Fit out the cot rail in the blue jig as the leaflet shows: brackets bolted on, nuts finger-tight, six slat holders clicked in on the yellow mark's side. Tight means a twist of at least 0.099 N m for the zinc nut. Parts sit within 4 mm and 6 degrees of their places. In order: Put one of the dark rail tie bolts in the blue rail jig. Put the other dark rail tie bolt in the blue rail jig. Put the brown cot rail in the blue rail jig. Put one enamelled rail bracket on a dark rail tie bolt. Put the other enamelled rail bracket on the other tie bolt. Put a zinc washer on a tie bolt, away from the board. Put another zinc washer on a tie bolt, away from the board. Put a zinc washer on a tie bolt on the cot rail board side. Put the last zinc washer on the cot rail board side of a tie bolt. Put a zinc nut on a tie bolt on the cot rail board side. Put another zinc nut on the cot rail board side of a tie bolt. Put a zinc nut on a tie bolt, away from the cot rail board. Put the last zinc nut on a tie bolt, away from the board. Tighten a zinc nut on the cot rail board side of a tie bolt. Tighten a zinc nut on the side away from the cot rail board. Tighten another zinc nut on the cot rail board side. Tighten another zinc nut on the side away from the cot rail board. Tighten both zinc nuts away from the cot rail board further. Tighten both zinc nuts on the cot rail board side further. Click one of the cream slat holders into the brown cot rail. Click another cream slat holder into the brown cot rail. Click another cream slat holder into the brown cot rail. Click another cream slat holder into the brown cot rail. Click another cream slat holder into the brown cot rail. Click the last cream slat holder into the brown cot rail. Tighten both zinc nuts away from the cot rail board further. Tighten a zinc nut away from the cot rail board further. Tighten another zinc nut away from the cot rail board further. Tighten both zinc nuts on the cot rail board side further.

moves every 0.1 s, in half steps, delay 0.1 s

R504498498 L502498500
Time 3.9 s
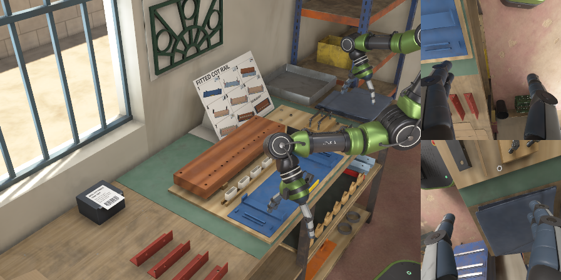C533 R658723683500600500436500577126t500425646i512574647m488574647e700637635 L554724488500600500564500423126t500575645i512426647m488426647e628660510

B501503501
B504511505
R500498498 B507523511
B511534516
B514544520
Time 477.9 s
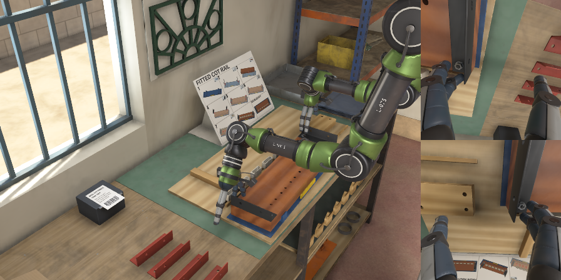C533 R598732644500600500450500413126t500414640i512568647m488561648e655663574 L510732515500600500450500414126t500586640i512424646m488445647e590664482

Ri500491500m500508499
Ri500491500m500508499
Rm500507499
Rm500507499
hold
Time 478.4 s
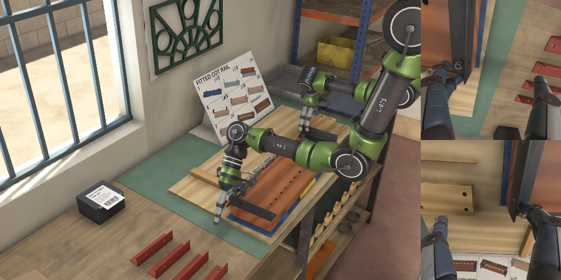C533 R598732644500600500450500413126t500414640i512555647m488573646e655663574 L510732515500600500450500414126t500586640i512424646m488445647e590664482

hold
R496504502500488500500 L508500497500490500500
R489510505500478500500 L513504495500478500500
R485514506500468500500 L521508492500464500500
R483516506500468500500 L525510491500456500500
R487520505500474500500 L525512491500456500500
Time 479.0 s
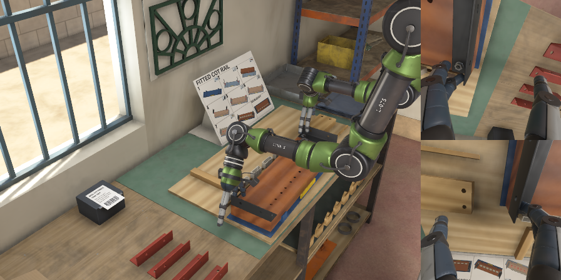C533 R597734645500600500459500409126t500414640i512555647m488576646e655663574 L512733515500600500459500409126t500586640i512424646m488445647e590664482

R494524503500484500500 L521512490498460500500
R498518500 L515516494498472500500
Ri500502499 L511520495500484500500
Ri500503499 L504516496m500501500
R500504498502500500500i500504499 Lm500502500
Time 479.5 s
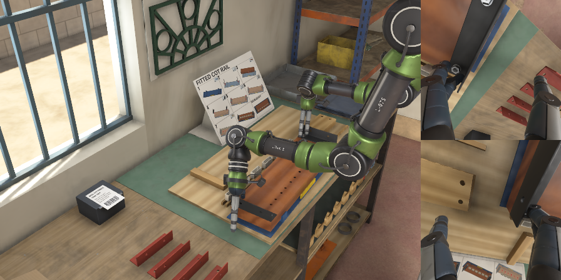C533 R595737646500600499471499404126t500414640i512553647m488576646e654663575 L516736514500600500483500401126t500586640i512424646m488445647e589664483

Ri500506500 Lm500503500
Ri500507501 Lm500504500
Lm500505500
Ri500506502 L500502498m500506501
Ri500506501 Li500503500m500496502
Li500505501m500498503
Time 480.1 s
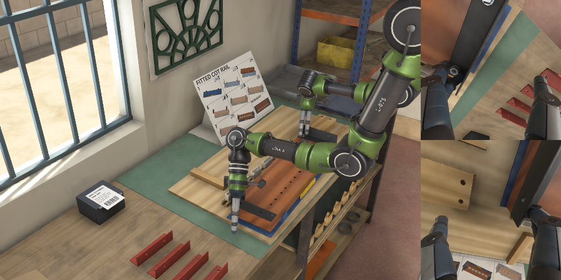C533 R595737646500600499471499404126t500414640i512554647m488576646e654663575 L516737514500600500484500401126t500586640i512424646m488445646e589664483

Ri500506499 Li500505501m500499503
Ri500506498 Li500506501m500497502
R500506496i500507497 Li500505500m500493500
Ri500507496 Lm500488499
Li500506500m500483496
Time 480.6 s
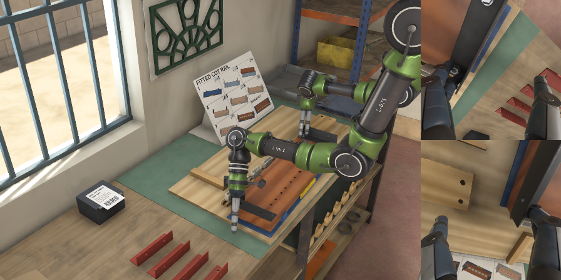C533 R595737646500600499471499404126t500414640i512554647m488576646e654663575 L516737513500600501484501401126t500586640i512429647m488444649e589664483

Li500509501m500478494
Ri500506500 Li500513502m500475491
Ri500504502 Li500518503m500475490
Ri500499504 Li500523504m500475490
Ri500496504 Lm500475489
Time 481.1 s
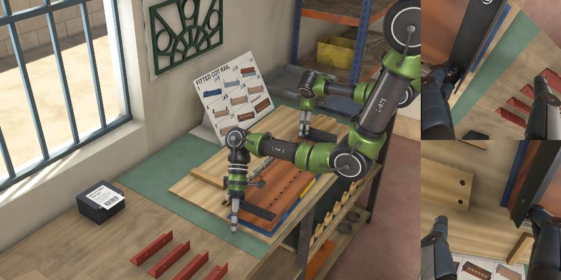C533 R595737646500600499471499404126t500414640i512555645m488576646e654663575 L516737513500600501484501401126t500586640i512430645m488435648e589664483

Ri500496504 Lm500494498
Ri500497503 Li500512502m500509505
Ri500505501m500495500 L500504498i500512501m500514507
Ri500506501m500494501 Li500514501m500513506
Ri500509500m500494501
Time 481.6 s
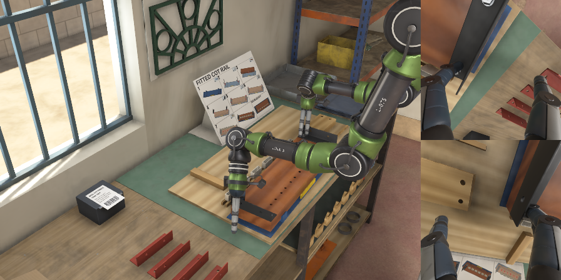C533 R595737646500600498471498404126t500414640i512554649m488575646e654663575 L516737514500600501484501401126t500586640i512445648m488421643e589664483

Ri500511499m500491501
Ri500514498m500491501 Lm500502501
Ri500517497m500491501
Ri500520495
Ri500523493m500496501
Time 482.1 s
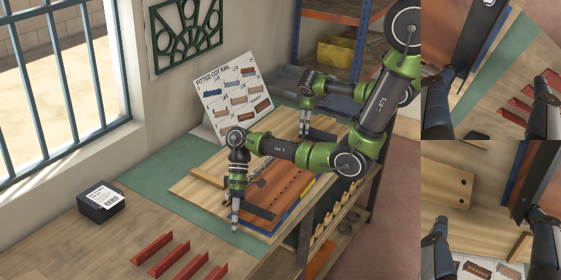C533 R595737646500600498471498404126t500414640i512556650m488566647e654663575 L516737514500600501484501401126t500586640i512450648m488428647e589664483

Ri500525491
Ri500525491
Ri500525491
hold
hold
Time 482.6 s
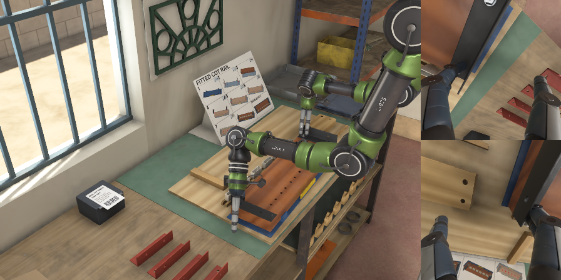C533 R595737647500600499471499404126t500414640i512560648m488565647e654663575 L516737514500600501484501401126t500586640i512450648m488428647e589664483

R512506483502526498500 L484506500498528500500
R523506476502552498500 L469506505498556500500
R532506469502570498500 L458504511498580502500
R532506465502576498500 L458504517496586502500
R529506461502578498500 L459504524498588504500
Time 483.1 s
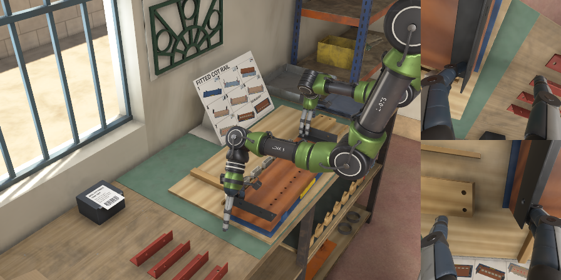C533 R599737645499600499451499413126t500414640i512560649m488564647e654663575 L513737515501600501460502408126t500586640i512452648m488428647e589664483

R525506459502578498500 L463506528498588504500
R519506456502578496500 L466506532500588504500
R515504457502574496500 L470504535500584504500
R508502465500556496500i500508500 L477502528500564504500
R501500476500536496500 L484498516500540504500
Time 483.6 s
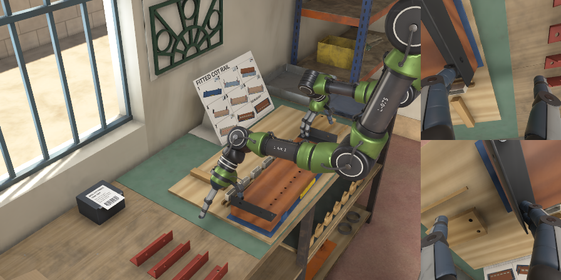C533 R605737639498600499413498452126t500414640i512559648m488564647e654663575 L506737522501600500414501450126t500586640i512450648m488428647e590664483

R496500485
Ri500515497 L494498499500508502500
Ri500522494
Ri500526492
hold
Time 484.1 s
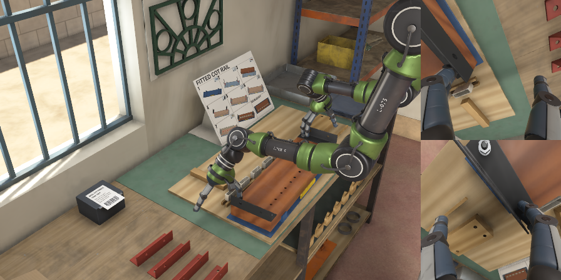C533 R606736636499600499406499465126t500414640i512555651m488562648e654663575 L504737524501600500406501465126t500586640i512448648m488428647e590664482

hold
Ri500509494m500503501
Ri500509494m500500502
Ri500509494m500497503
Ri500509494m500498503
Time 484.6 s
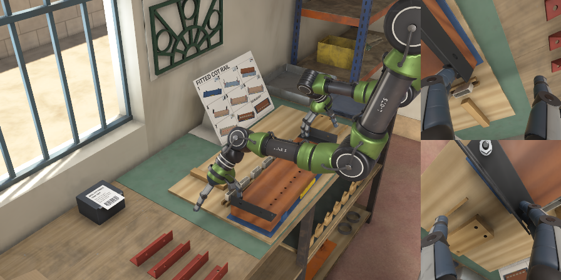C533 R606736636499600499406499465126t500414640i512557648m488563648e654663575 L504737524500600500406500465126t500586640i512448648m488428647e590664482

Ri500509494m500501502
Ri500509495m500507499
Ri500508499m500516495
Ri500501503m500525490
Ri500495505m500525490
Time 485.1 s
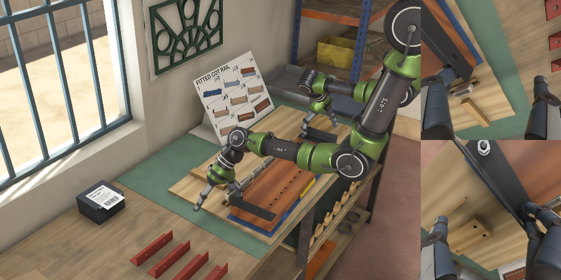C533 R605736636498600499406498466126t500414640i512565641m488561651e654663575 L504737524500600500406500465126t500586640i512448648m488428647e590664482

Ri500492504m500525488
Ri500485505m500505497
Ri500483505m500493503 Li500514500
Ri500482504m500487506 Li500516500
Ri500483502m500490505 Li500518500
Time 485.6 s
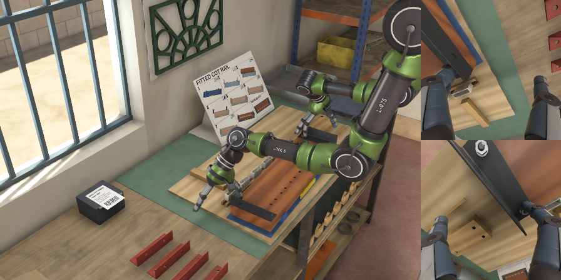C533 R605737635499600499406499465126t500414640i512557647m488585642e654663575 L504737524501600500406501465126t500586640i512447648m488428647e590664482

Ri500491500 Li500518500
R502500500i500497498
R502494500502496498500i500507497 L499490494500496502500
R500484504502486498500i500516495m500499500 L501482490500486502500
R494476513500466498500i500514497 L506476479500468502500
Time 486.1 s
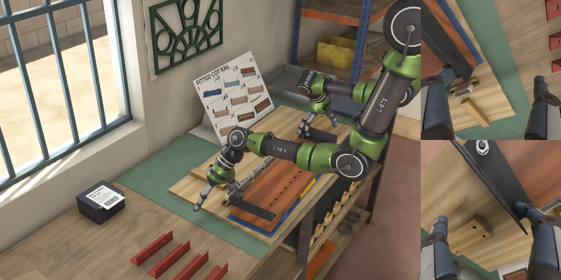C533 R605737636499600499406499465126t500414640i512549647m488575646e653662575 L504737524501600500406501465126t500586640i512449648m488428647e590665482

R487474523500448500500i500506500m500501500 L512474469500450500500
R481480530500432500500i500499501m500501499 L518478462500434500500
R474486531502424500500i500496502 L525484461498426500500
R473492529502426500500 L526490463498426500500
R473496523502432500500m500501500 L526494469498432500500
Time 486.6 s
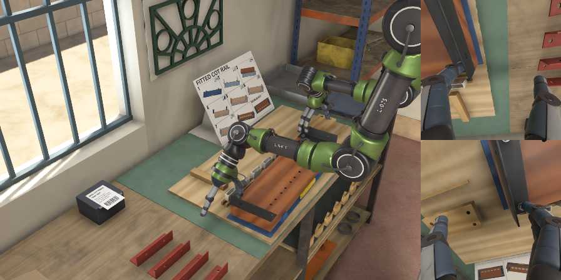C533 R602733641500600499426500433126t500414640i512559646m488575646e654663575 L507733519500600501426500433126t500586640i512452649m488428647e591665482

R482498514502454500500m500501500 L519498478498454500500
R491498505 L512498485
hold
hold
L501498494500500500500
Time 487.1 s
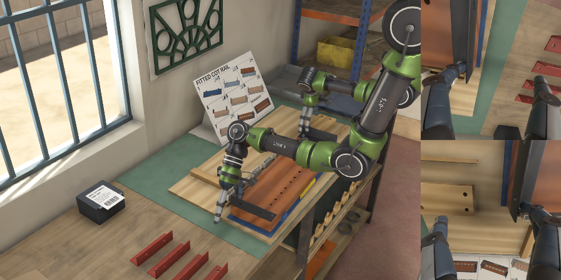C533 R598732644501600500450500413126t500414640i512558647m488576646e655663574 L511732516500600500450500413126t500586640i512454649m488428647e590664482

hold
hold
Ri500508500
Ri500505502
Ri500505501
Ri500505501
